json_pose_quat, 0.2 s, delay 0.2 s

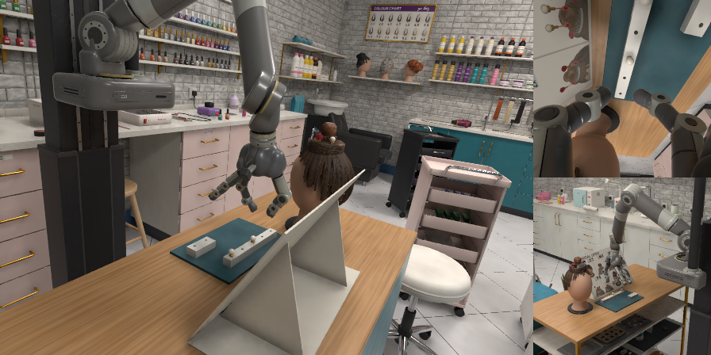R 575 62 133, -3 21 -98, -99 -13 0, 27, tips 0 -26 176, 30 125 157, 0 24 178, -30 125 157. Base. Camera 963 -597 454, -48 82 -30, 84 53 11
{"arm": {"position": [0.575, 0.062, 0.133], "rotation": [0.071, -0.748, 0.655, 0.081], "gripper": 0.027, "thumb": [0.000, -0.026, 0.176], "index": [0.030, 0.125, 0.157], "middle": [0.000, 0.024, 0.178], "ring": [-0.030, 0.125, 0.157]}, "base": [0.000, 0.000, 0.000]}

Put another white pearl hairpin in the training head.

{"arm": {"position": [0.565, 0.055, 0.084], "rotation": [0.071, -0.730, 0.675, 0.079], "thumb": [0.000, -0.026, 0.175]}}
